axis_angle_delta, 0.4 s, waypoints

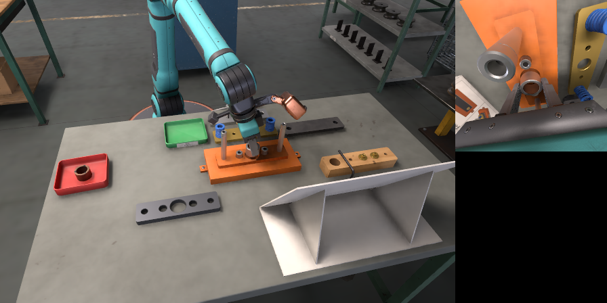R 617 413 72, -7 25 -97, -96 -29 0, 41. Camera 1274 381 668, -72 -5 -69, -8 100 1

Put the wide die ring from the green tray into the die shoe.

position: 0.0 -0.1 -0.2; gripper: 3.1
